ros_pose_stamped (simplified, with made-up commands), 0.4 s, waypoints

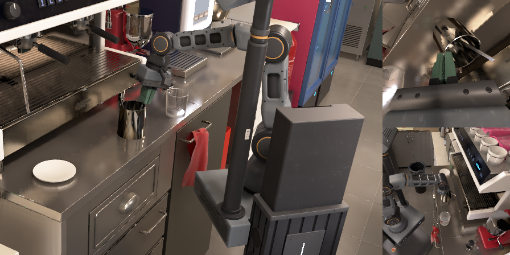R 263 363 1132, -4 27 -96, -26 93 27, 2. Camera -1262 806 1823, 83 -33 -44, -32 -94 10
pose: {position: {x: 0.2631, y: 0.3627, z: 1.1322}, orientation: {x: 0.131, y: -0.982, z: -0.137, w: 0.001}}
gripper: {position: 0.0020}

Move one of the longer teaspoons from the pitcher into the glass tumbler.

pose: {position: {x: 0.2636, y: 0.3325, z: 1.2294}, orientation: {x: 0.135, y: -0.977, z: -0.165, w: -0.031}}
gripper: {position: 0.0001}
